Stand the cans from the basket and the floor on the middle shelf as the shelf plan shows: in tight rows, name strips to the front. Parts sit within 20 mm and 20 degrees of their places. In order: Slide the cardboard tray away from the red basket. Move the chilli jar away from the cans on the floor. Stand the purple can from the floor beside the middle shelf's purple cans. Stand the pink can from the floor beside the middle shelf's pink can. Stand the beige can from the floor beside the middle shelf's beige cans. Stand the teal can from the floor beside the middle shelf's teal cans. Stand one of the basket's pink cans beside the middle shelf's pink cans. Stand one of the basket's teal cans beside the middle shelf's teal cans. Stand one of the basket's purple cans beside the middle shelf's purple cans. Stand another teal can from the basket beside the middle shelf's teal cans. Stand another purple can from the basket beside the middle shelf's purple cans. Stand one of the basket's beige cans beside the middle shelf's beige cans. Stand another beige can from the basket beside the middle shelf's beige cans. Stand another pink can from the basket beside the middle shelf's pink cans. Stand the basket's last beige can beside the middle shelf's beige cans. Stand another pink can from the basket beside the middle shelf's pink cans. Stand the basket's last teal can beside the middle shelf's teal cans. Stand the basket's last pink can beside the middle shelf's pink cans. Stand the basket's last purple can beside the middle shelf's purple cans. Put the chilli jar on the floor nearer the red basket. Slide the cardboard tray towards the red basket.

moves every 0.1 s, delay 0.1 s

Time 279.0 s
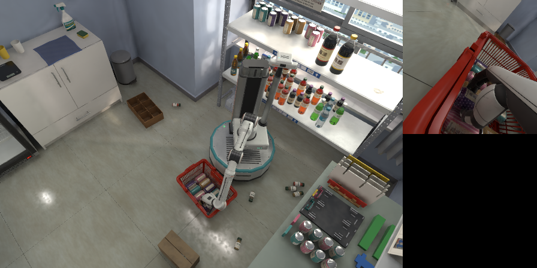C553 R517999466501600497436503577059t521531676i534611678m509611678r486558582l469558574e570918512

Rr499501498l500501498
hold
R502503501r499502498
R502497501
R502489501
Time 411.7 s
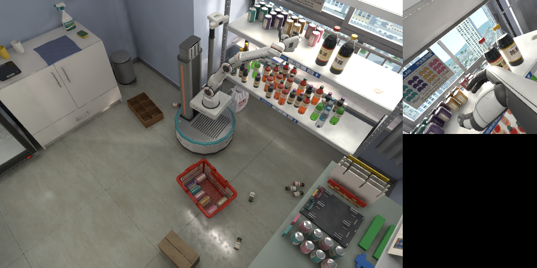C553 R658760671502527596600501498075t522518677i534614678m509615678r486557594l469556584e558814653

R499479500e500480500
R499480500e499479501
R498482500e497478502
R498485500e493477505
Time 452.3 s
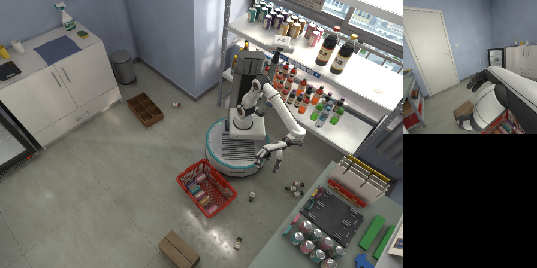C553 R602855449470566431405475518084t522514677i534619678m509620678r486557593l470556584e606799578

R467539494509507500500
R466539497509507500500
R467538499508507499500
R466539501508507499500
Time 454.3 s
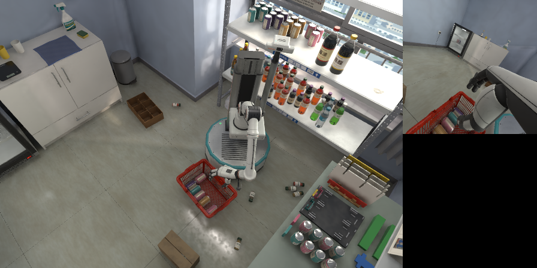C553 R532945472468595501418472550084t522514677i534619678m509620678r486557593l470556584e588826534

R477537528506508496500
R478537529505508496500
R479538530505508495500
R481538530505508495500
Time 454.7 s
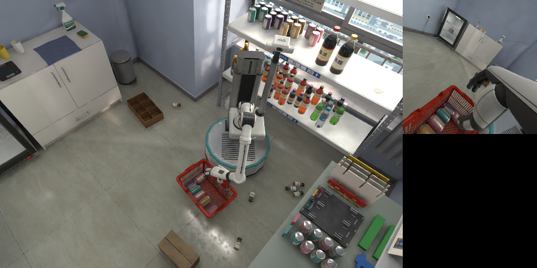C553 R522962485475596513423472558084t522514677i534619678m509620678r486557593l470556584e579834529

R483538531506508495500
R485538532505507495500
R486538532504507495500
R488539533504508495500
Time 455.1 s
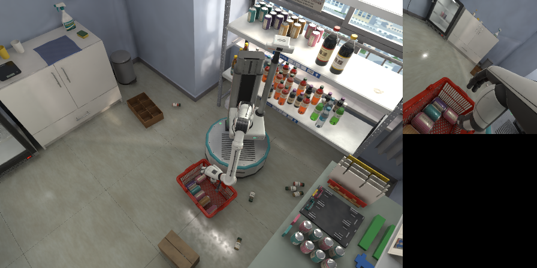C553 R516979499485596523428474564084t522514677i534619678m509620678r486557593l470556584e570845525

R489539534504508496500
R491539532504507496500
R492541532504507496500
R494542529503506496500
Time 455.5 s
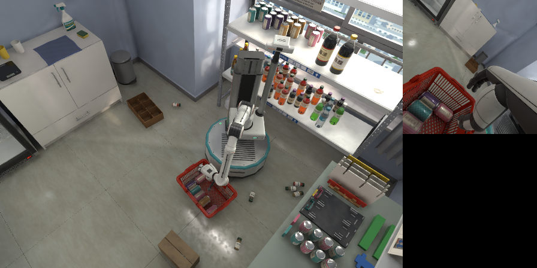C553 R512998514495595531435474571084t522514677i534619678m509620678r486557593l470556584e560858523

R496543528502506496500
R498544524501504497500
R499544518501503498500
R499542512
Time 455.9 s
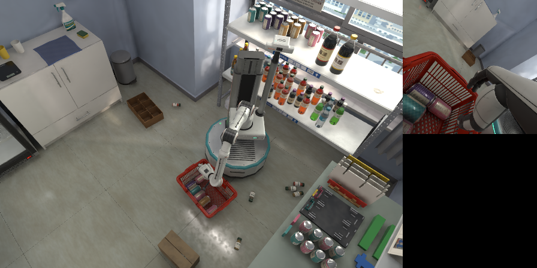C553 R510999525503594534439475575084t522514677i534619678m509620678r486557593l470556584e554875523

R500539507
R500531504
R500520502
R500510501
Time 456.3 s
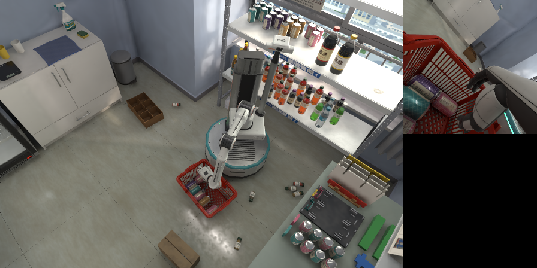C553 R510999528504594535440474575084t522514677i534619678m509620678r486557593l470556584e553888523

hold
R500499500
hold
hold
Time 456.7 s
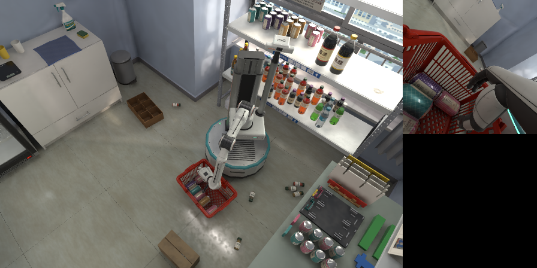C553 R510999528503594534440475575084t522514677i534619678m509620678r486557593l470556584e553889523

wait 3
R501500499
hold
R500499500
hold
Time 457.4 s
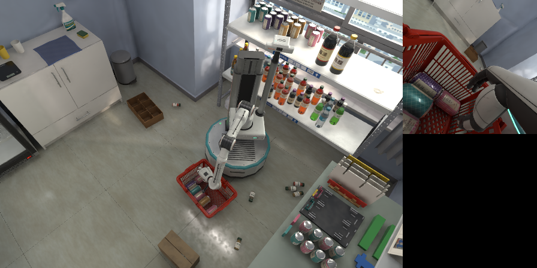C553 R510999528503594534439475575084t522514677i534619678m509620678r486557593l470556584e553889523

R500504502t500501500m500499500
R501512505t500509500i500496500m499495499r500500499l501500499
R501520507500499500500t500503500i500498500m500497500r500500501l500500501
R500526508t500506500i500496500m500497500r500500499l501500500
R500529508500499500500t500499500i500499500r500500501l500500501
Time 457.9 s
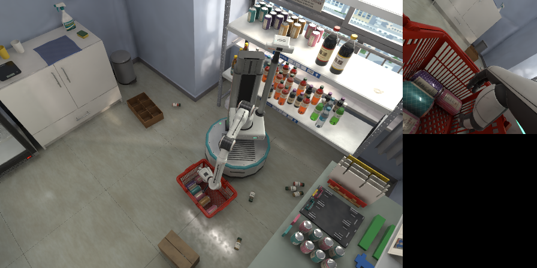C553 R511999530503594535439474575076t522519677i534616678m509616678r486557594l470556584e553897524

R501529507
R501526504
R500521502
R500516500
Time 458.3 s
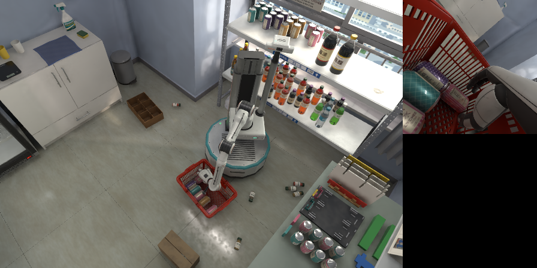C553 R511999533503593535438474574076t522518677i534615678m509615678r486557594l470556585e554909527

R500513500
R500511500
R500509500
R501507498
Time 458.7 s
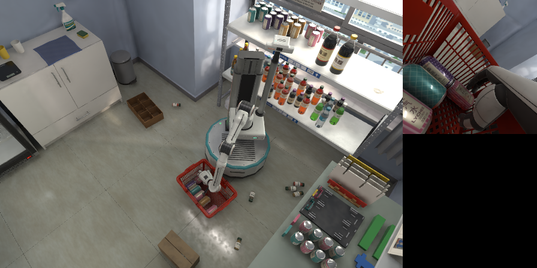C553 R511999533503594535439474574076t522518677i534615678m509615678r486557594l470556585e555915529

R504504495
R507503493
R508502491i501494500
R508502491
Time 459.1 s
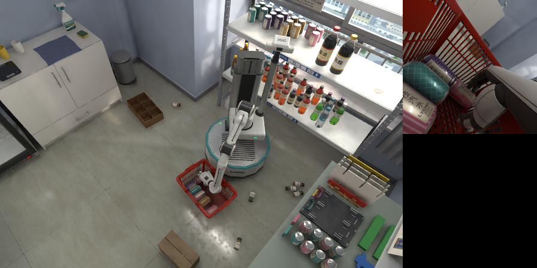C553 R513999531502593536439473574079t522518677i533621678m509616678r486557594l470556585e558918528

R508502491i501491500
R508502490i500490500
R508503490i501489500
R508504491i501489500
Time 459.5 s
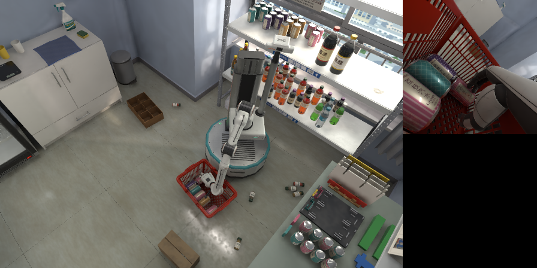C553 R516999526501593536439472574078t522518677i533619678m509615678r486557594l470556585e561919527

R508505492i501490500
R508506492
R508506492
R508507493i501498500
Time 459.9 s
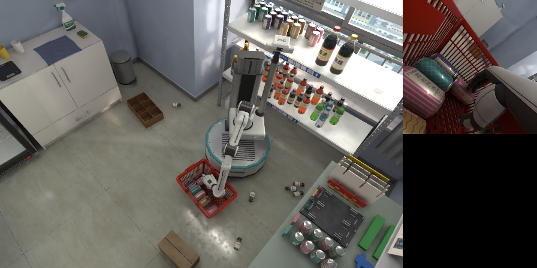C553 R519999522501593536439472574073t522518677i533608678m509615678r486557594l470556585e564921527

R507505493i501502501
R505499493i501504501
R502492496i500506500
R498485500
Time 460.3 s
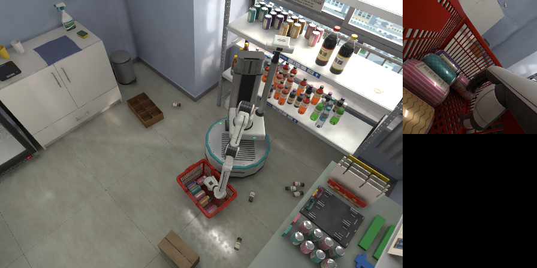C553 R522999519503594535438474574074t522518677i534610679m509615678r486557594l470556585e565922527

R493480503i499504500
R485481508501500500500
R475487513i500501500
R472492514502501500500
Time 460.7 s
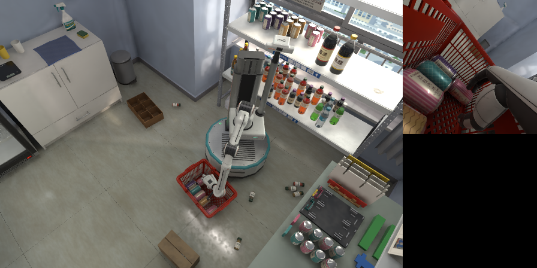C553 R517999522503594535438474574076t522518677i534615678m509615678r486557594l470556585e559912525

R478495511
R486497507
R494498503
R499499501
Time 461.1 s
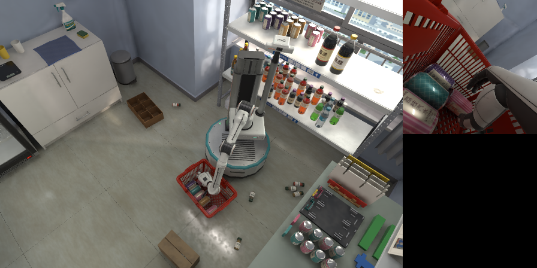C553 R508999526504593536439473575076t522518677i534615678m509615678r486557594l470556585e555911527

hold
hold
R499503500500499503500t500501500i500499500m500499500
R498508501498497506500t500508499i499496500m500496499r500500498l501500498
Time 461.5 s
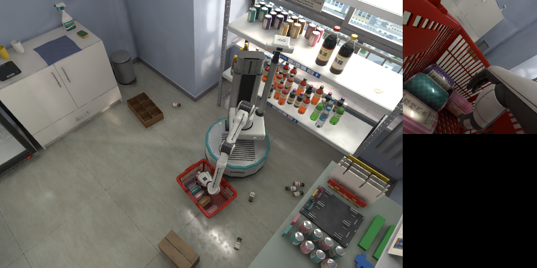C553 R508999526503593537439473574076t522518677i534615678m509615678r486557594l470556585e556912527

R497514502497496509500t500502500i500498500m500497500r499500500l501500500
R495516502497497511500t500507500i500496500m500496500r500500499l500500499
R495517503497497509500t500498500i500499500m500499500r500500501l500500501
R496516503497498506500
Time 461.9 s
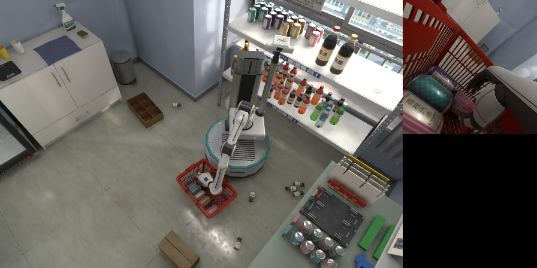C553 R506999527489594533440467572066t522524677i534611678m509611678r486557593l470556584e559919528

R497514503m500501500
R497511503
R497510503
R498509503
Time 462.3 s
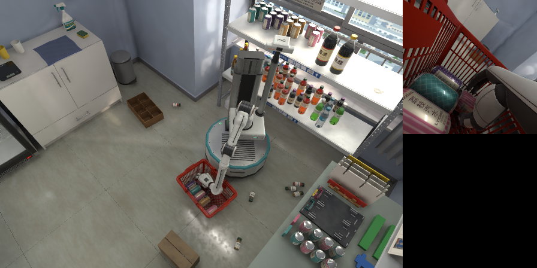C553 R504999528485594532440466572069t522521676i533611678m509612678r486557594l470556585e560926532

R498508502
R498507502
R499504502
hold
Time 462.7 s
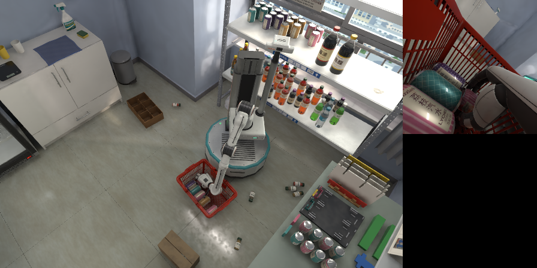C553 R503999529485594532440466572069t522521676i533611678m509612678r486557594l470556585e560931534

hold
Rt500503500i500497500m500497500
Rt500509500i500492500m500492500
Rt500501500i500499500m500499500
Rt500509499i500497499m500497499r500500498l501500498
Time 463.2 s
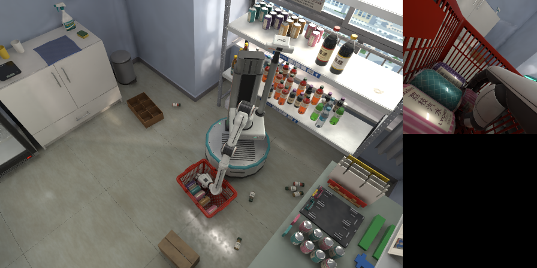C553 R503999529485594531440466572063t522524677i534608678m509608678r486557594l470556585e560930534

Rt501520496i499491498m499492497r500500496l501500496
Rt502532493i499485497m499486496r500500496
Rt502530494r500500496l501501496
Rt502530494i499484498m500485497r500500496l501501496
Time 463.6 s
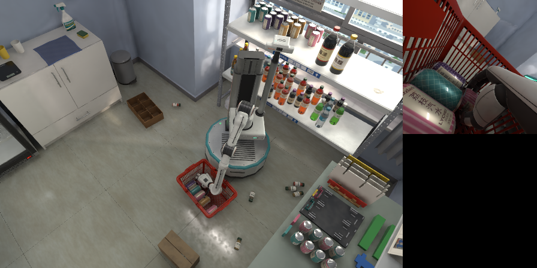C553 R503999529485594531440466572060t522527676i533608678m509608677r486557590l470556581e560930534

Rr500500496
Rr500501496l500501497
Rt502531493r500501496l500501497
R500498499
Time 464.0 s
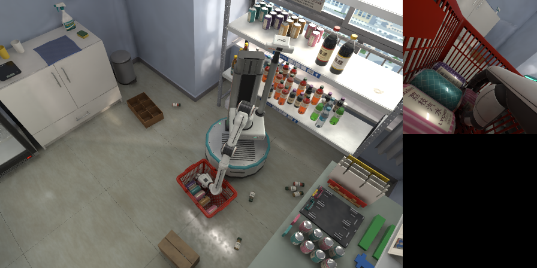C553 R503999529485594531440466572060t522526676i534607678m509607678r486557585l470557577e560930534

R502492498m499485496r499501496l500501497
R503484497
R503479495
R504474494r500502499l500501499
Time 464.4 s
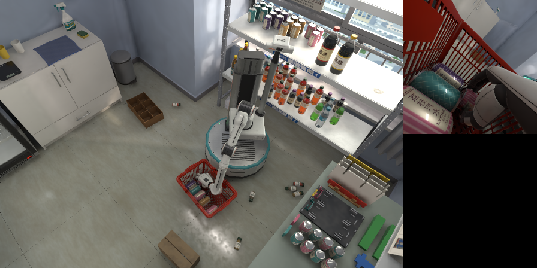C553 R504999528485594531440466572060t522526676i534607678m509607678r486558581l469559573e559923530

R505464492501500500500
R506454490
R506447490r499502499
R505444490
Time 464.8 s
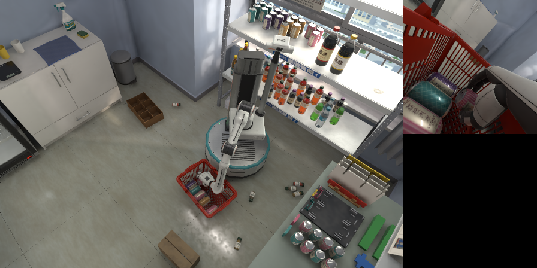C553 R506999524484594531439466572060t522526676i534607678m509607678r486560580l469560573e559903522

R505444488
R505446487
R504447483499501499500
R502449479498501499500
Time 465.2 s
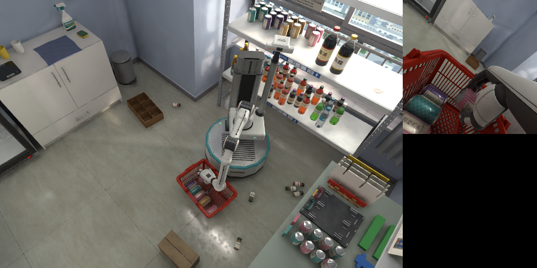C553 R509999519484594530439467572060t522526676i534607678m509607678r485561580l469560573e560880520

R503449476497501499500
R506449476497501498500
R508449476497500497500
R511449478497500496500
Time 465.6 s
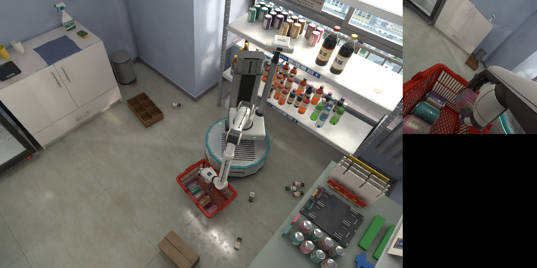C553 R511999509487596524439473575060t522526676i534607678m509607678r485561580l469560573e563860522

R514449480497500495500
R517450482497500494500
R520452483497500493500
R523452484497500492500
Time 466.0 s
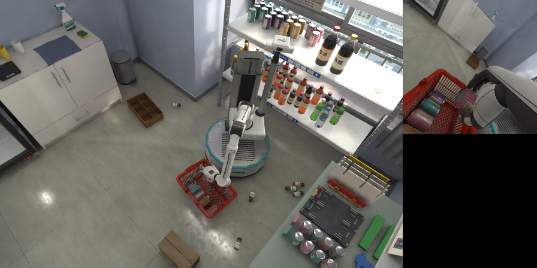C553 R518982500494598519437481575060t522526676i534607678m509607678r485561580l469560573e569842527

R526453487496499491500
R529455489496498490500
R532456490497497489500
R534458491497497489500
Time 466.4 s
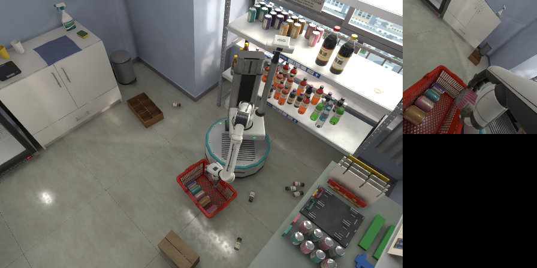C553 R530962493506599513434495575060t522526676i534607678m509607678r485561580l469560573e575827536

R536460494497497488500
R538462496497496487500
R539463497496495486500
R540465498496494486500
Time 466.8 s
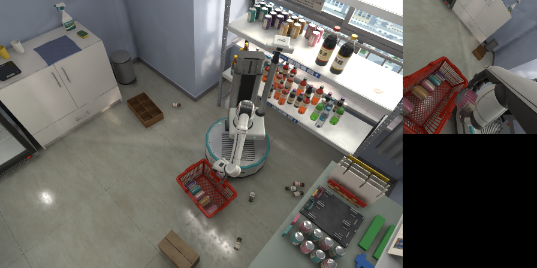C553 R548946491523597508430510570060t522526676i534607678m509607678r485561580l469560573e581815547

R540467499497494485500
R542468500497494485500
R541470501497493485500
R542470503496493485500
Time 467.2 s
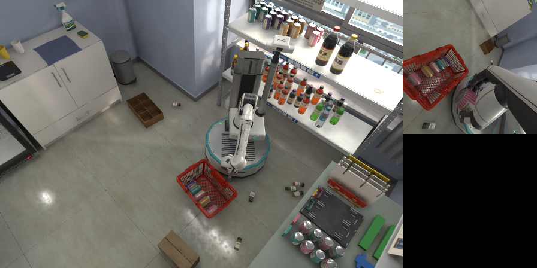C553 R567932490541591505427529562060t522526676i534607678m509607678r485561580l469560573e585807557

R541472504496493485500
R540473505496492485500
R539474505496492485500
R539474506497492485500
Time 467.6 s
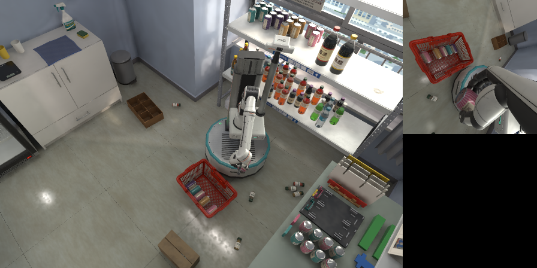C553 R586919492559581506429548551060t522526676i534607678m509607678r485561580l469560573e589802567

R539474507496491486500
R539474508496491486500
R537475509496492485500
R536475509496492485500
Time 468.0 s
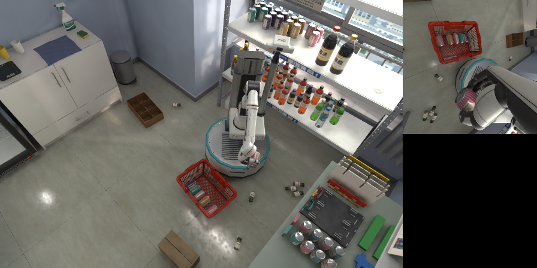C553 R604908495573568510434565539060t522526676i534607678m509607678r485561580l469560573e591798575

R536475510495491485500
R536475510495491486500
R534475511495491486500
R532476512495491486500
